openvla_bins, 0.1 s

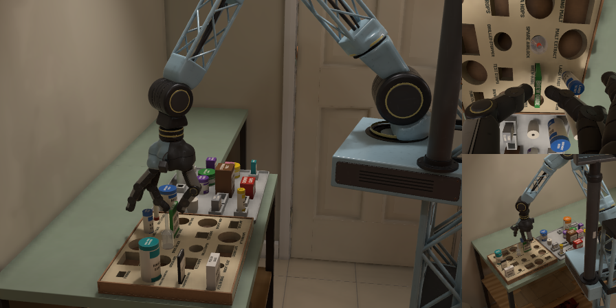R -146 126 1424, -2 94 35, -99 -8 15, 17, tips 0 -22 175, 30 101 173, 0 19 178, -30 103 172. Camera 717, -1 -94 -34

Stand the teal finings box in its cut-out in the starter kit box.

131 117 129 128 132 129 53 128 128 128 128 131 126 128 128 128 128 130 126
